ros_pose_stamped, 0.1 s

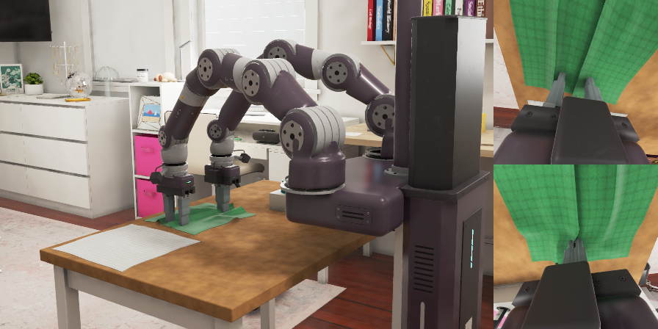R 524 -85 13, 0 0 -100, 100 -1 0, 2. L 551 79 14, 0 -1 -100, -100 2 0, 39. Base. Camera -534 1233 465, 58 -79 -19, -81 -59 -2
right_pose: {position: {x: 0.5243, y: -0.0853, z: 0.0135}, orientation: {x: -0.711, y: -0.703, z: 0.001, w: 0.002}}
right_gripper: {position: 0.0022}
left_pose: {position: {x: 0.5510, y: 0.0794, z: 0.0137}, orientation: {x: 0.702, y: -0.713, z: 0.003, w: 0.002}}
left_gripper: {position: 0.0393}
base: {forward: 0.0000, left: 0.0000, turn_left: 0.000}

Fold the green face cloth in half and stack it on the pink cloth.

right_pose: {position: {x: 0.5244, y: -0.0856, z: 0.0119}, orientation: {x: -0.712, y: -0.702, z: 0.001, w: 0.002}}
right_gripper: {position: 0.0000}
left_pose: {position: {x: 0.5491, y: 0.0790, z: 0.0119}, orientation: {x: 0.702, y: -0.713, z: 0.003, w: 0.003}}
left_gripper: {position: 0.0313}
base: {forward: 0.0001, left: 0.0000, turn_left: 0.000}
